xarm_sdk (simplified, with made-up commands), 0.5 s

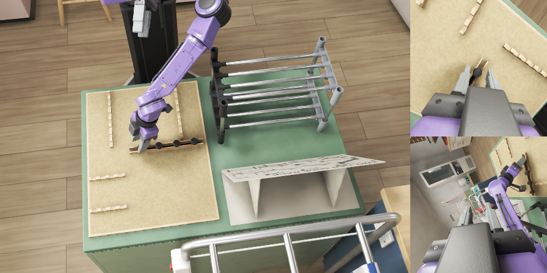R 414 -64 413, 86 -30 -42, -34 29 -90, 32. L 575 -139 64, 9 -30 -95, -95 -30 1, 38. Base. Camera 1274 -91 1357, -46 12 -88, 23 97 1
right.set_servo_cartesian([413.8, -64.3, 413.1, -115.0, 8.2, -113.2])
right.set_gripper_position(292)
left.set_servo_cartesian([574.6, -139.1, 64.4, 179.6, -18.5, -72.6])
left.set_gripper_position(343)
base.move(0.0, 0.0, 0.0)

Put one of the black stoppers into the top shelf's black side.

right.set_servo_cartesian([414.0, -64.1, 413.0, -115.0, 8.2, -113.2])
left.set_servo_cartesian([574.1, -138.8, 42.0, 180.1, -18.4, -72.8])
left.set_gripper_position(0)
base.move(0.3, 0.0, 0.0)
